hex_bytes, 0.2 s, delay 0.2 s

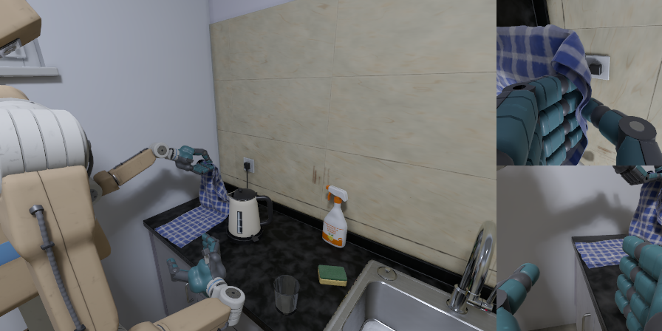R -224 590 699, -59 4 81, 81 1 59, 109, tips 0 -69 181, 43 66 184, 14 66 184, -14 66 184, -43 66 184. L -230 412 1186, 69 46 56, 36 -89 29, 0, tips 0 15 181, 43 -7 184, 14 -7 184, -14 -7 184, -43 -7 184. Camera 1515, -1 34 94, 100 3 0

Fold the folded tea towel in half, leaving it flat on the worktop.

8008008008008008004BC8008008008008008008008008008008008008008008008368A894F81C7D3819FFF800800800800800800800800800800800800800800800
